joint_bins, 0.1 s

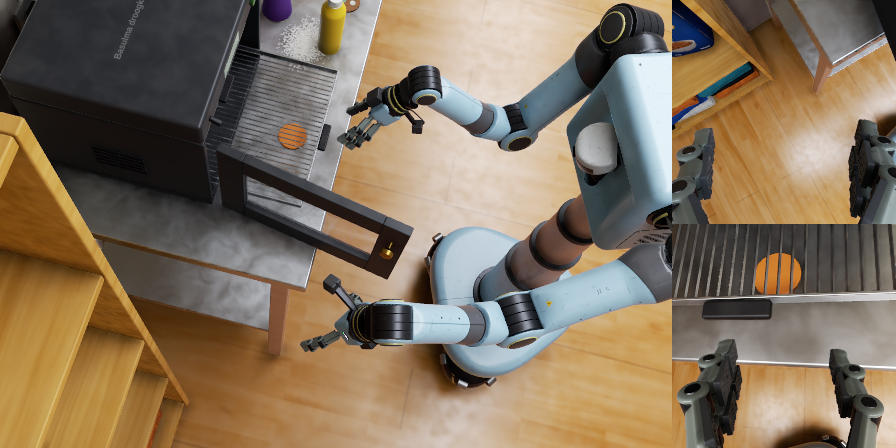R joints 23 -7 110 -9 -94 15, 575 -215 1061, 62 -3 -79, -25 -95 -16, 75. L joints 59 9 69 22 -105 129, 682 264 1160, 37 -24 -90, -77 -61 -16, 104. Torso joints 552. Camera 837 600 2580, -13 -35 -93, -99 11 9

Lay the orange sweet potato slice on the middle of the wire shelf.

132 128 130 128 123 127 184 128 128 129 128 127 128 255 121
